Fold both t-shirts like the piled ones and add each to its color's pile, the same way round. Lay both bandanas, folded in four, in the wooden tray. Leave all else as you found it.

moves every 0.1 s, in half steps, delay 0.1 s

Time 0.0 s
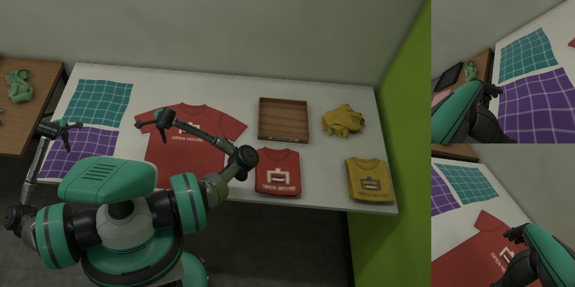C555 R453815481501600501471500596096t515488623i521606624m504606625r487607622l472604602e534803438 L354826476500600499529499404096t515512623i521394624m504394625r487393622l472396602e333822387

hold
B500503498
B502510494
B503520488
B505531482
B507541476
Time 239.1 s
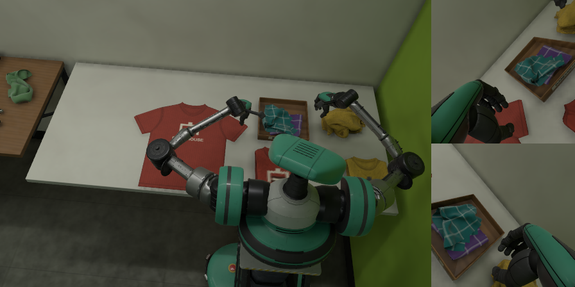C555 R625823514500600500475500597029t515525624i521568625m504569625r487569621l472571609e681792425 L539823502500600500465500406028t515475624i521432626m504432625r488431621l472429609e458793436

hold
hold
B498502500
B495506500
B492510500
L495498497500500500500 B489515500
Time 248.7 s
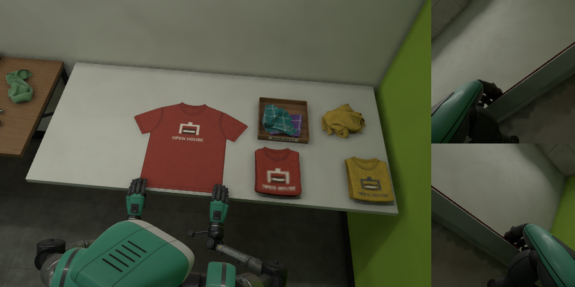C555 R510876437508541591504409541071t515504624i521590625m504590625r487590621l473589609e558832338 L430875444508541591496591460071t515496625i521409625m504410625r488410622l472408608e365831356

hold
L500506500m500503500
Ri500497500m500497500 Li500505500m500504500
Ri500496500 Lm500505500
Rm501496500
R500504498i500495500 L499506496i500506500m500506500
R500504492 L498506492
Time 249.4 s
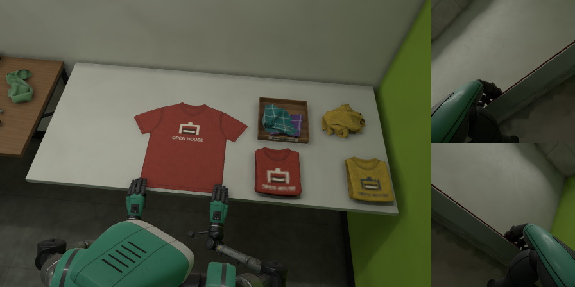C555 R510876437508540591504408540073t515504624i521591625m504591625r487590621l473589609e558832338 L430876444508540591497592460072t515496625i521409625m504408625r488410622l472408608e365831356

R499504486i500495501m500495500 L499506486
R498504482 L498506482i500507501m500507500
R498504480i499494501 L497506478
R497506478 L497506478
R497506478m500495500 L497506478i500508500m500508499
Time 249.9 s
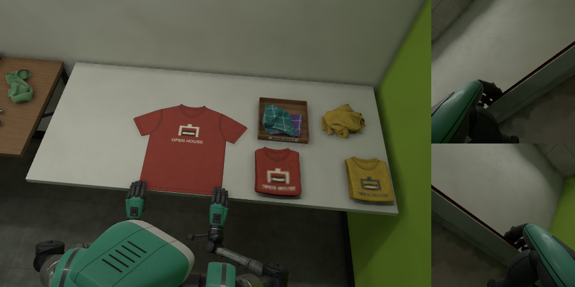C555 R510876433508540591504408540072t515504624i521590626m504590625r487590621l473589609e559832337 L430876441508540591497592460072t515496625i521409625m504409625r488410622l472408608e364831355

R497506478i500494500 L498506480
R498506480m499494500 L498506480m500508499e493496497
R498506480 L497508478
R498506480i500494500 L498508480i499507501
R498508482i500494500 L498508482
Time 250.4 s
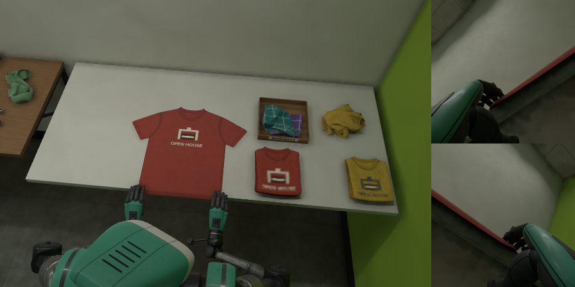C555 R509876428508540591504408540071t515504624i521590625m503590625r487590621l473590609e560832334 L430876436508540591497592460070t515496625i521410625m504410625r488410622l472408608e362830353

R499508486e504498499 L499508486
R500506490i500493500 L498508490i500508500
hold
Rm501494499 Lm500508500
hold
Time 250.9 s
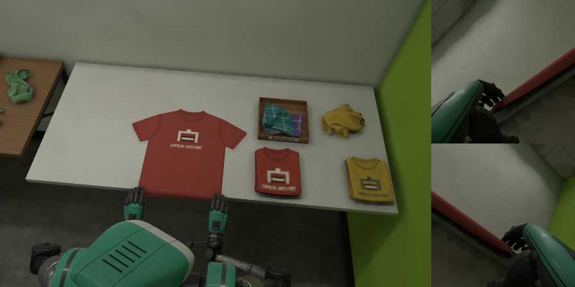C555 R509876426508540591504408540071t515504624i521589625m503590626r487590621l473590609e561831334 L429876433508540591497592460070t515496625i521410625m504410625r488410622l472408608e361830352

hold
Ri500494501m500494500
hold
hold
hold
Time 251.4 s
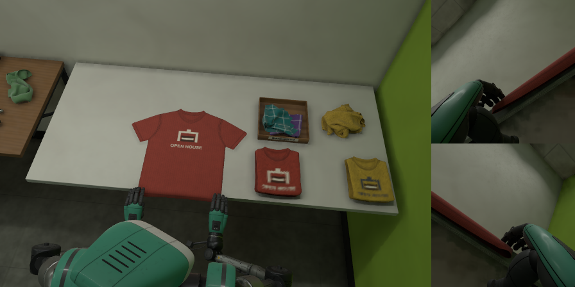C555 R509875426508540591504408540071t515504624i521589626m504589625r487590621l473590609e561831333 L429876433508540591496592460070t515496625i521411625m504410625r488410622l472408608e361830352

Li501508500
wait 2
R500508500
Ri500494500
Rt500504500i500498500m500497500r500496500l500498500 Lt500497500i500504500m500504500r500503500l500503501
R500506500500500500500t500506500i500501500m500499500r500494500l500496500 L500506500498500500500t500496500i499502500m500501500r500504500l500505501
R500504500m500499500l500497500 L500504500500500500500t500496500i499501500m500501500r500504500l500505501
R500500502502500500500t500505500m500499500r500495500l499501499 L498500502502500500500t500496500m500501500r500505500l500505500
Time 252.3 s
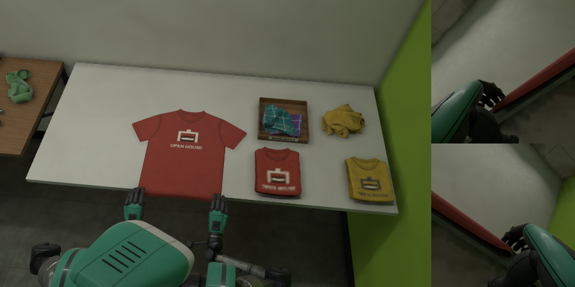C555 R509876426508540591504408539068t515507624i521590625m504590625r487586621l473585610e561831333 L429876433508540591497592460069t515494625i521410625m504410625r488413622l472411609e361830352

R500496502502500500500t500505500i500501500m500499500r501500500l499503498 L498496502502500500500t500496500m500501500r500505500l500504500
R500494502504500499500m500500499l499503498 L498494502504500499500t500496500r500505500l500504500
R500494502t500504500m500501500r500501500l499508498 L500494502t500496500r500505500l500504500
R500494502504500501500t500504500m500501500 L500494502504500501500t500496500r500505500l500504500
R500494500504500501500 L500492502504500501500t500496500r500505500l500504500
